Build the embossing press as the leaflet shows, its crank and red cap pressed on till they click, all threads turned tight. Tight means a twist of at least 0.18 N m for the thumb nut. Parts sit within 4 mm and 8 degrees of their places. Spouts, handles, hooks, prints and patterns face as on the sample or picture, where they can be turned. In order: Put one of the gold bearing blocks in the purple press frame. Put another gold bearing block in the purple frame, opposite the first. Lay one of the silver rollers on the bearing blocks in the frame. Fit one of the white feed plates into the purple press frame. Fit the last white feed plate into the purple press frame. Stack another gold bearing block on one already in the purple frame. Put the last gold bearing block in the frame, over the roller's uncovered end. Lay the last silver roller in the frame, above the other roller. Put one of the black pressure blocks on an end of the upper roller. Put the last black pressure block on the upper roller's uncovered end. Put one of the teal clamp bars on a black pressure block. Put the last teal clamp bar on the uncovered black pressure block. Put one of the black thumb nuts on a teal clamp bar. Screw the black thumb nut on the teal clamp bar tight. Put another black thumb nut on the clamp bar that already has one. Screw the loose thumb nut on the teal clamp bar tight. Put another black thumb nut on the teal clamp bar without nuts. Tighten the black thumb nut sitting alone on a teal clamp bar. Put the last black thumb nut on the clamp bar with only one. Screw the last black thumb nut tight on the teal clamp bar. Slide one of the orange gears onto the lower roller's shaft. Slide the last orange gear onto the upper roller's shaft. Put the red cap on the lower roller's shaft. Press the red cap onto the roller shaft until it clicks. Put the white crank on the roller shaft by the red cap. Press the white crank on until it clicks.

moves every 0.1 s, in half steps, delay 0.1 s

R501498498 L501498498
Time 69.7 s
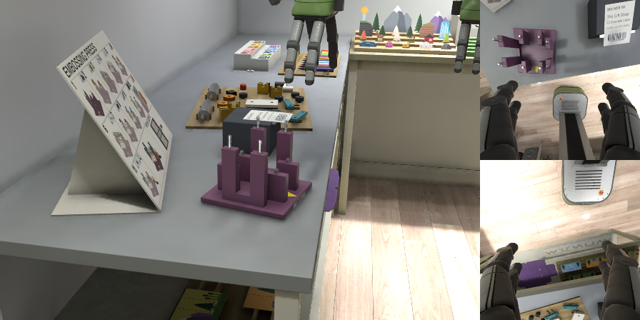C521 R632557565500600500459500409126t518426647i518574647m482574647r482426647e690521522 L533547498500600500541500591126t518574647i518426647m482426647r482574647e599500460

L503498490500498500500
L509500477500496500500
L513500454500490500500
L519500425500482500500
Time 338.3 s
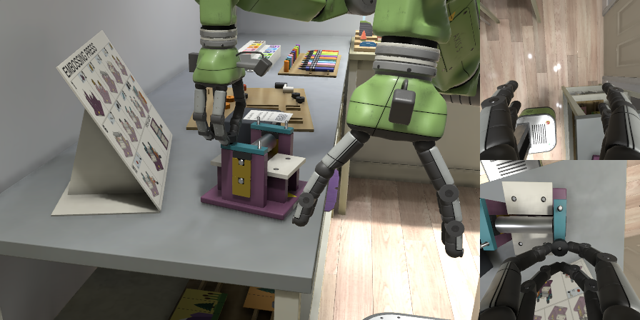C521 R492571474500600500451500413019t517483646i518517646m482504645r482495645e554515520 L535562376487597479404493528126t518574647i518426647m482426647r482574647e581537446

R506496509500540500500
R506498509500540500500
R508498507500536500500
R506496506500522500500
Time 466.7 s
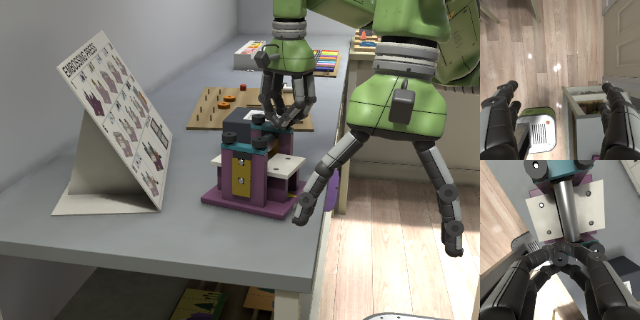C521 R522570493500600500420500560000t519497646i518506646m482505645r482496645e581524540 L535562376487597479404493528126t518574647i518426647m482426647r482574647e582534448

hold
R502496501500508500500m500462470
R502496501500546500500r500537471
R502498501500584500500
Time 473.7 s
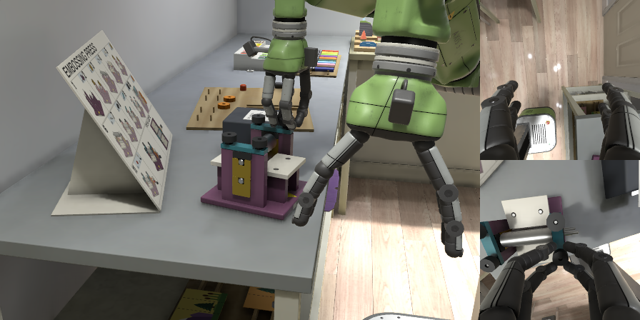C521 R521570493500600500532500595009t519488647i518513646m482513647r482488646e582514540 L535562376487597479404493528126t518574647i518426647m482426647r482574647e582534448

R503500502500390500500
R502498501498390499500
R502498501498390499500
R503498502499392502500
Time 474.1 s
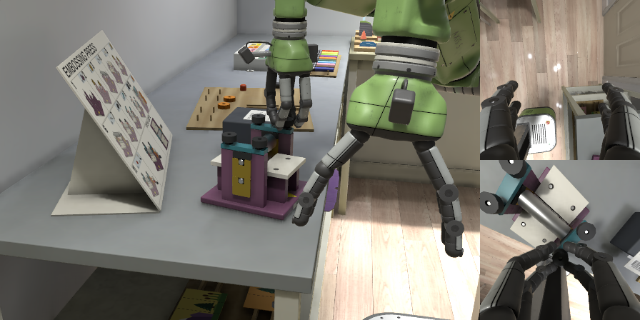C521 R521570492500600500452500588009t519488647i518513646m482513647r482488646e582514540 L535562376487597479404493528126t518574647i518426647m482426647r482574647e582534448

R503500502499398502500
R503500502500436500500
hold
R502498501
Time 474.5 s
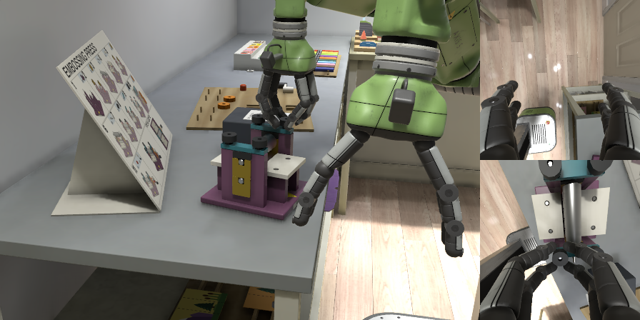C521 R522570493500600500411500546009t519488647i518513646m482513647r482488646e582515540 L535562376487597479404493528126t518574647i518426647m482426647r482574647e582534448

hold
Rt500503500i500498501m500496500r500502501
Rt500505500i500495500m500494500r500504500
Rt500505500r500505500
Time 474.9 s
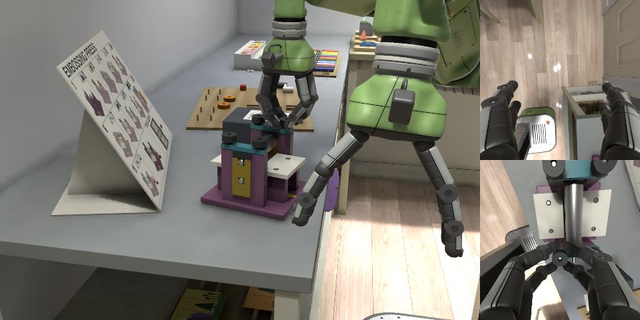C521 R521570493500600500411500546003t519491647i518510647m482510647r482490647e582515540 L535562376487597479404493528126t518574647i518426647m482426647r482574647e582534448

Rt500505500i500494500m500494500r500506500
Rt500502500i500497500m500497499r500501500
Rt500509496i500487494m500485493r500513494
Rt500518491i500475486m500473485r500525486
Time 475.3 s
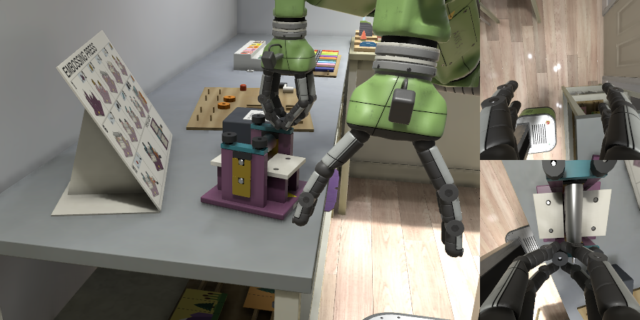C521 R521570493500600500411500546000t519495647i518507646m482505646r482493646e582515540 L535562376487597479404493528126t518574647i518426647m482426647r482574647e582534448

Rt500521488i500471482m500470481r500530482
R502498501500506500500t500523486i500468479m500467478r500532480e498508499
R502498501500544500500
R502496501500584500500t499525484i500465475m500466475r500533477
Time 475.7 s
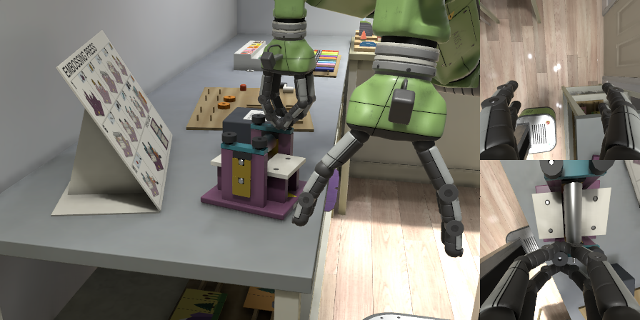C521 R521570493500600500424500565000t519496646i518506646m482503646r482496645e582516540 L535562376487597479404493528126t518574647i518426647m482426647r482574647e582534448

R502496501500604500500t499523485i500466477m500468477r500531479
R502496501499608502500t499526483i500463473m500464473r500534475
R502496501499608502500t500529480i500460469m500461469r500537471
R502498501500606500500t500530479i500458467m500459467r500539469
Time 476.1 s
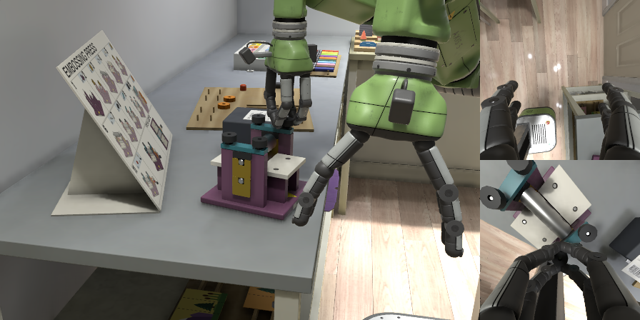C521 R522570493500600500485500599000t519496646i518506646m482503646r482497645e582521540 L535562376487597479404493528126t518574647i518426647m482426647r482574647e582534448

R502496501500606500500
R502496501500606500500
R502498501500606500500i500460468
R502496501500608500500m500459466
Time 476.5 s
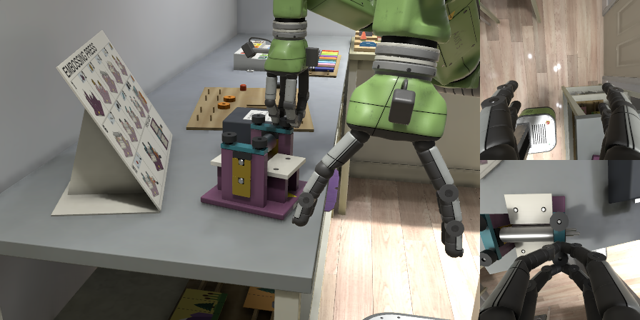C521 R521570493500600500568500573000t520497645i518505646m482504646r482497644e581526539 L535562376487597479404493528126t518574647i518426647m482426647r482574647e582534448

R502496501500608500500
R502498501500606500500
R502498501500606500500i500459467r500538470e498504496
R502496501500606500500
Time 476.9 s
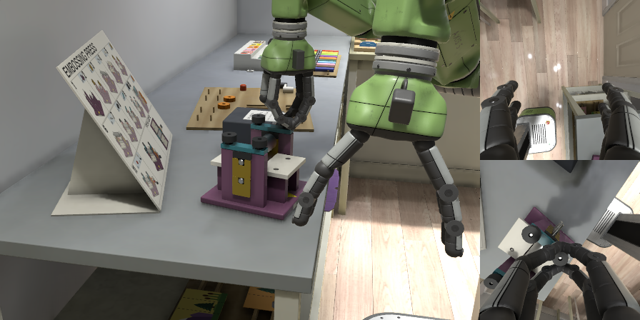C521 R521570493500600500600500501000t520498645i518505646m482504646r482498644e580529539 L535562376487597479404493528126t518574647i518426647m482426647r482574647e582534448

R503498502500606500500e495498497
R502498501500608500500e497496498
R502498501500606500500e495498497
R503496502500606500500t498528480e497498498
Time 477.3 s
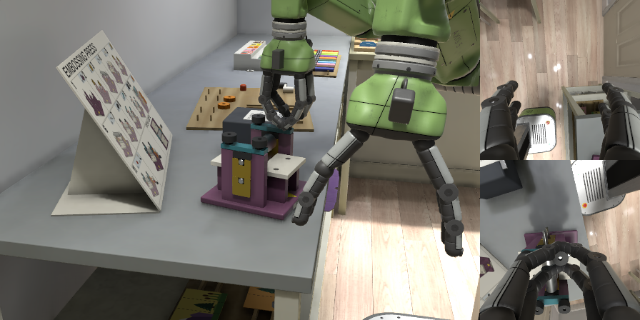C521 R521570493500600500577500436000t520498645i518506646m482504647r482498644e580530538 L535562376487597479404493528126t518574647i518426647m482426647r482574647e582534448

R502498501500606500500m500458465e497498498
R502498501500608500500e497500498
R503496502500608500500e497500498
R503498499500606500500m500457464e498498499
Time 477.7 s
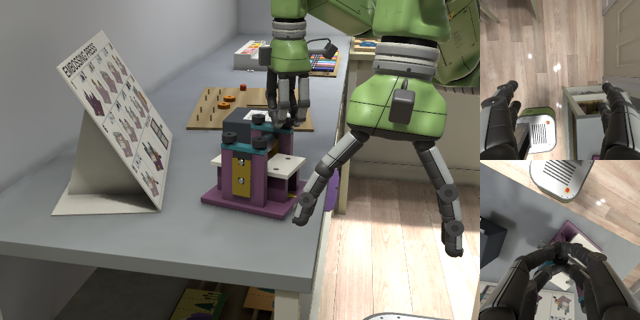C521 R521570493500600500507500400000t519497645i518506646m482505647r482498644e579530538 L535562376487597479404493528126t518574647i518426647m482426647r482574647e582534448

R503498499500606500500e498498499
R502496501499608502500e498500499
R502498501499608502500e500502500
R502498501500606500500e498498499
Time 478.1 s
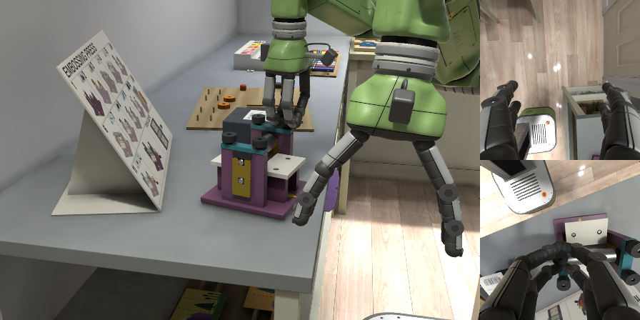C521 R522570493500600500425500433000t519497645i518506646m482506648r482498644e580530538 L535562376487597479404493528126t518574647i518426647m482426647r482574647e582534448

R502496501500606500500
R502496501500608500500
R502496501499608502500
R502498501499600502500e494514494
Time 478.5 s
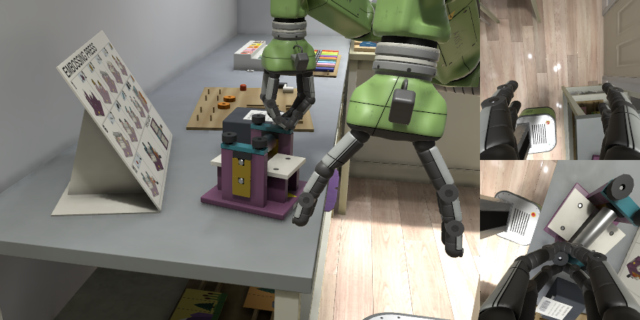C521 R522570493500600500400500507000t519497645i518506646m482506648r482498644e579533538 L535562376487597479404493528126t518574647i518426647m482426647r482574647e582534448

R502498501500562500500
Rr500536471
Rt499527481i500460470m500459467r500533474
Rt499522486i500466477m500465475r500528481
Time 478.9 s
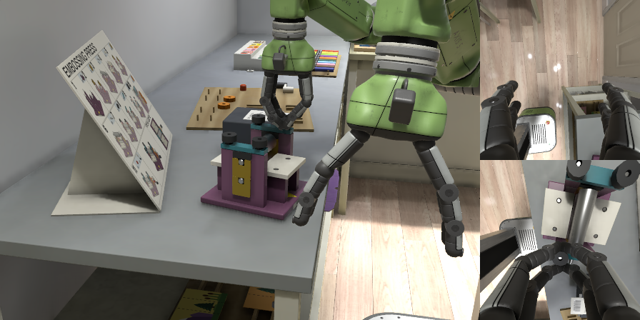C521 R522570493500600500403500525000t519497645i518506646m482507648r482498644e579534538 L535562376487597479404493528126t518574647i518426647m482426647r482574647e582534448

Rt499523485i500465476m500463473r500529480
Rt499516490i500473483m500471481r500521487
Rt499502498i500491495m500490493r500504498
Rt499492501i500505500m500504498r500491502
Rt499492501i500507500m500506499r500489503
R502496501i500506501m500509501
Ri500505501m500507501r500492502
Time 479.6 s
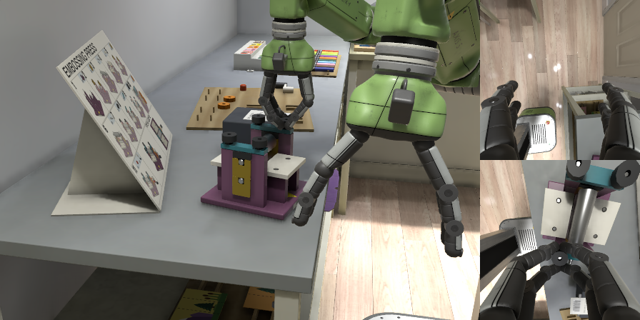C521 R521570493500600500403500525006t518488647i518511646m482510646r482490646e578534538 L535562376487597479404493528126t518574647i518426647m482426647r482574647e582534448

Rm500503500r500495501
R503500502500494500500i500501500m500500501r500499500
R503500502500456500500m500499500r500501500
R502498501500416500500
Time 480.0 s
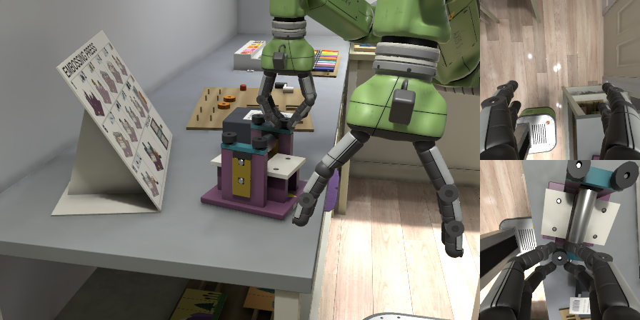C521 R521570493500600500402500519009t518488647i518513647m482513647r482486647e579533538 L535562376487597479404493528126t518574647i518426647m482426647r482574647e582534448

R502498501499398502500
R503498502499394502500
R503498502500392500500
R502498501500392500500
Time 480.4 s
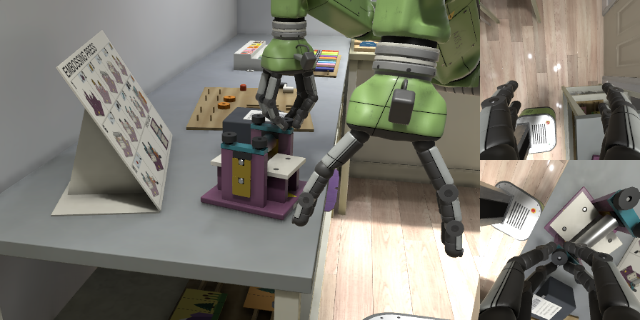C521 R521570493500600500416500446009t518488647i518513646m482512646r482487647e580530539 L535562376487597479404493528126t518574647i518426647m482426647r482574647e582534448

R502498501500394500500
R503500502500394500500
R503500502500394500500
R502498501500394500500
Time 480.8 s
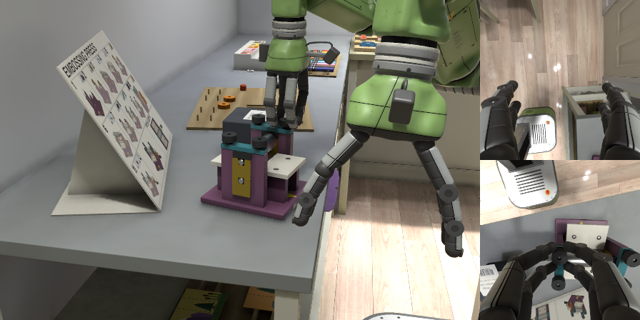C521 R521570493500600500492500400009t518488647i518513646m482512646r482487647e580526539 L535562376487597479404493528126t518574647i518426647m482426647r482574647e582534448

R502498501500394500500
R503498502500394500500
R503498502500394500500
R502498501500394500500
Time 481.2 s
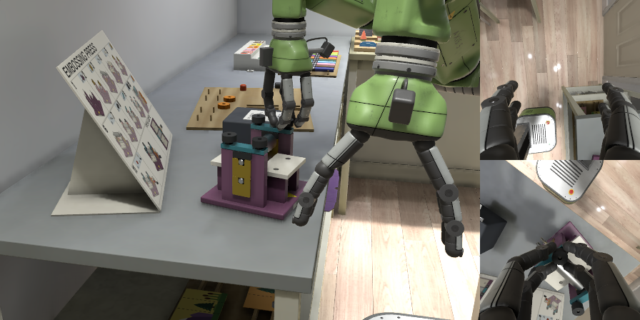C521 R521570493501600500566500425009t518488647i518513646m482512646r482487647e581522540 L535562376487597479404493528126t518574647i518426647m482426647r482574647e582534448

R502498501500394500500e500496500
R503498502499394502500e498508499 Le499500497
R503498502499394502500
R502498501500394500500
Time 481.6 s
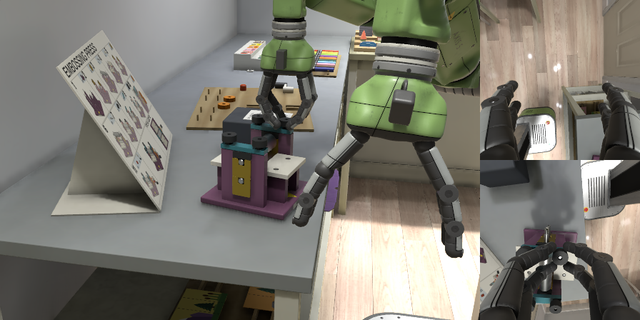C521 R521570493500600500599500486009t518488647i518513646m482512646r482487647e581521540 L535562376487597479404493528126t518574647i518426647m482426647r482574647e582534448

R503500502500394500500
R502498501500394500500
R502498501500394500500
R502498501500394500500
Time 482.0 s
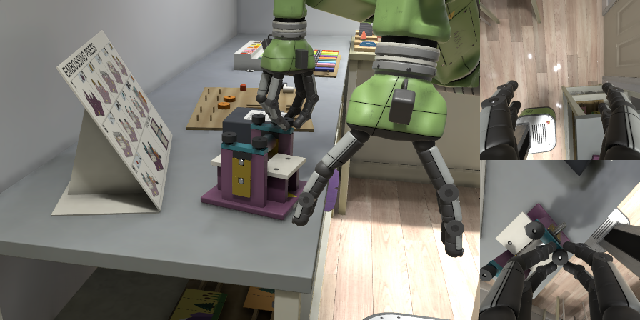C521 R521570492500600500573500569009t518488647i518513646m482512646r482487647e582517540 L535562376487597479404493528126t518574647i518426647m482426647r482574647e582534448

R503500502499394502500
R503498502499392502500
R503498502500394500500
R502498501500394500500
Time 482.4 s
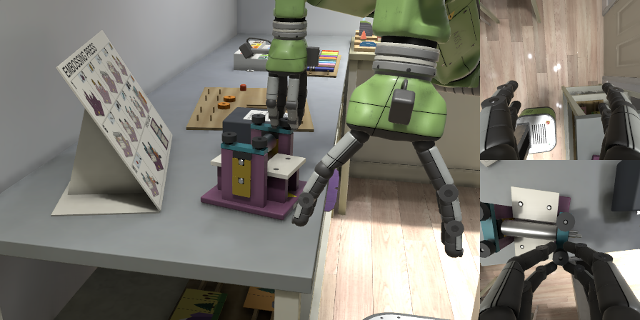C521 R521570493500600500510500599009t518488647i518513646m482512646r482487647e582515540 L535562376487597479404493528126t518574647i518426647m482426647r482574647e582534448

R501498503500394500500
R502500504500394500500
R503500502500394500500
R502498501500400500500
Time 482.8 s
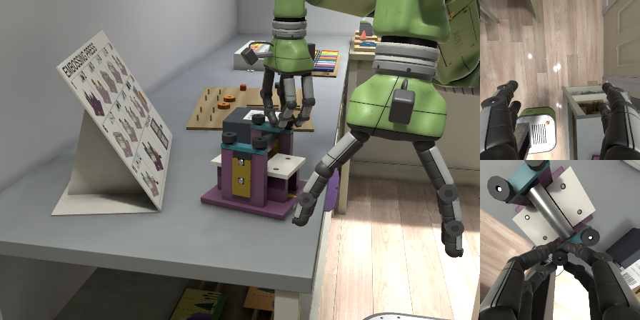C521 R521570493500600500436500577009t518488647i518513646m482512646r482487647e582515540 L535562376487597479404493528126t518574647i518426647m482426647r482574647e582534448

R502498501500438500500
R503498502500478500500
hold
hold
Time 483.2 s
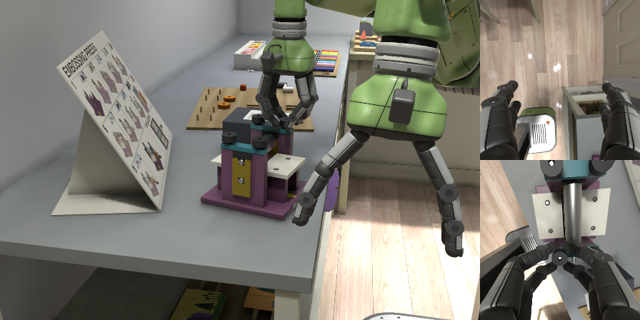C521 R521570493500600500412500547009t518488647i518513646m482512646r482487647e582515540 L535562376487597479404493528126t518574647i518426647m482426647r482574647e582534448

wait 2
Rt500505500i500495500m500496500r500505500
hold
Rt500505500i500495500m500496500r500505500
Rt500505500i500495500m500495500r500506500
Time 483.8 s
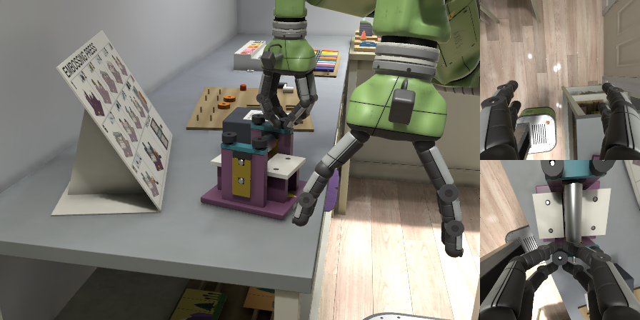C521 R521570493500600500412500547000t518492647i518509647m482509646r482491647e582515540 L535562376487597479404493528126t518574647i518426647m482426647r482574647e582534448

Ri500495500m500495500
Rt500506497i500492496m500492496r500509496
Rt500517490i500475485m500476486r500525485
Rt500528481i500462471m500463472r500538471
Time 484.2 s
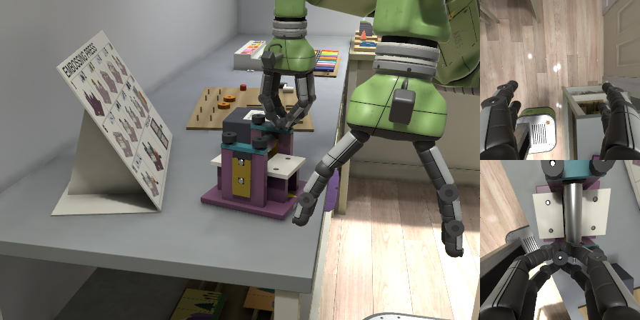C521 R522570493500600500412500547000t519494647i518507647m482507646r482494647e582515540 L535562376487597479404493528126t518574647i518426647m482426647r482574647e582534448

R502498501500524500500t500532478i500458466m500459467r500542466
R502498501499566502500t500530479
R502496501499596502500i500459467m500460469
R502496501500606500500i500460468
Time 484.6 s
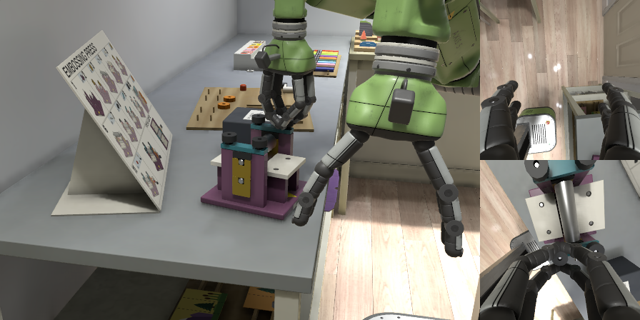C521 R521570493500600500440500580000t519497645i518505645m482505645r482496645e582518540 L535562376487597479404493528126t518574647i518426647m482426647r482574647e582534448

R502496501500606500500
R502496501500606500500
R502496501499606502500
R502498501499608502500
